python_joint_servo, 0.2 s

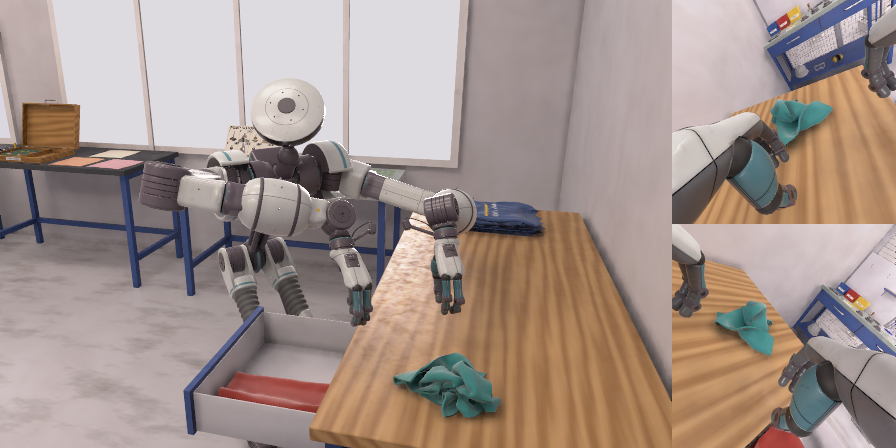R joints 144 40 -112 113 65 -76 94, 757 -110 920, -4 1 -100, 96 -27 -4, 36, tips 21 30 153, 30 86 155, 6 86 154. L joints 105 40 -61 99 59 -79 32, 832 118 923, -4 1 -100, -94 35 4, 39, tips 21 -28 153, 30 -87 154, 6 -87 154. Torso joints 321. Base. Camera 1837 -827 1587, -81 49 -31, 52 85 0
right.servo_j([2.514, 0.692, -1.953, 1.971, 1.137, -1.321, 1.632])
right.gripper.move(0.036)
right.move_thumb(0.021, 0.030, 0.153)
right.move_index(0.030, 0.086, 0.155)
right.move_middle(0.006, 0.086, 0.154)
left.servo_j([1.838, 0.697, -1.061, 1.736, 1.035, -1.381, 0.565])
left.gripper.move(0.039)
left.move_thumb(0.021, -0.028, 0.153)
left.move_index(0.030, -0.087, 0.154)
left.move_middle(0.006, -0.087, 0.154)
torso.move(0.321)
base.move(0.000, 0.000, 0.000)

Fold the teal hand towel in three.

right.servo_j([2.506, 0.663, -1.947, 1.885, 1.128, -1.252, 1.531])
right.move_middle(0.006, 0.087, 0.154)
left.servo_j([1.850, 0.686, -1.045, 1.663, 1.059, -1.336, 0.472])
left.gripper.move(0.038)
left.move_index(0.030, -0.088, 0.155)
torso.move(0.320)
